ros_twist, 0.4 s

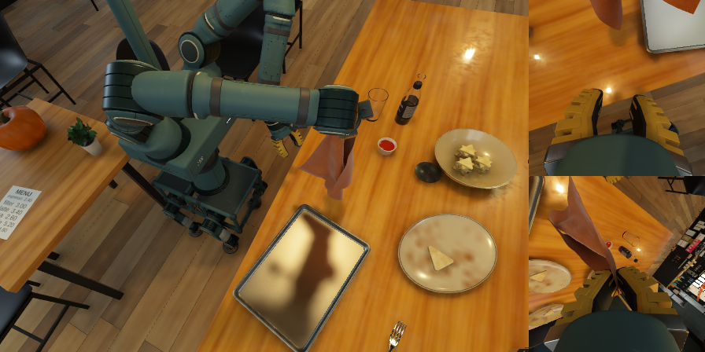R 630 -37 439, 2 64 -77, -54 66 53, 0. L 451 47 150, 48 -12 -87, -44 -89 -12, 40. Camera 699 -503 941, -30 44 -85, 90 44 -9

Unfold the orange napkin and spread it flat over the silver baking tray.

right_twist: {linear: {x: 0.000, y: 0.000, z: 0.000}, angular: {x: 0.00, y: 0.00, z: 0.00}}
right_gripper: {position: 0.000}
left_twist: {linear: {x: 0.053, y: -0.104, z: 0.054}, angular: {x: -0.28, y: -0.60, z: 0.33}}
left_gripper: {position: 0.038}
